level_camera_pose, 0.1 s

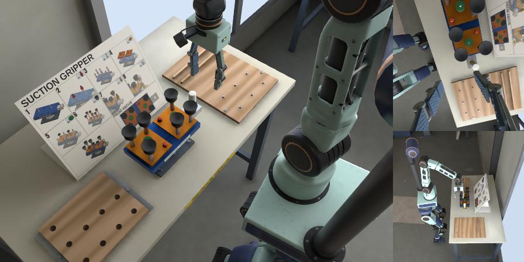R 30 712 686, 0 100 0, -78 0 63, 70. Base. Camera 1794, 0 82 57, 100 0 0
R508678422500600500422500563070 B500500500

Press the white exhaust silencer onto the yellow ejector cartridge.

done
